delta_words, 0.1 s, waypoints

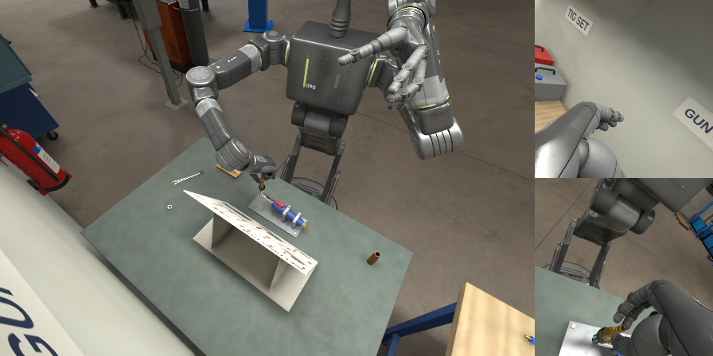R -12 699 549, 2 100 -1, 80 -1 60, 11, tips 15 33 124, 24 60 125, 7 59 125, -10 40 66, -21 39 60. L 169 219 391, -83 31 -46, -47 4 88, 96, tips 15 12 123, 21 -106 124, 4 -106 125, -13 -107 122, -28 -104 102. Base. Camera 878, 1 79 62, 100 -1 0

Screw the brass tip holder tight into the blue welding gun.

R right 1 near 1 ccw 39 tipleft 1 close 9t500503500i500493500m500494500r500501500l500500500 L right 0 tipaway 0 B500500500
